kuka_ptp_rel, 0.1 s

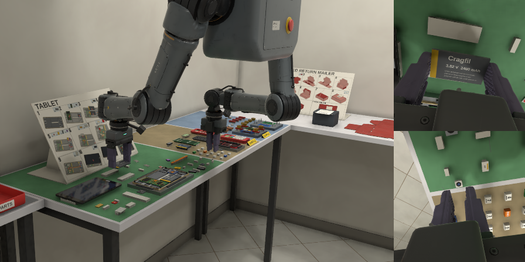R joints -18 -9 26 111 -32 -91 -87, 291 -327 55, -1 0 -100, 100 3 -1, 18. L joints 23 -4 -24 63 -51 -83 76, 478 27 52, 0 0 -100, 3 -100 0, 71. Torso joints 638. Base. Camera -557 1192 583, 50 -83 -26, -85 -53 3

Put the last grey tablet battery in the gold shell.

L: PTP_REL {A1 -3.09, A2 -0.22, A3 -0.90, A4 3.73, A5 -0.21, A6 -1.54, A7 1.30}
L: GRIP(69.0)
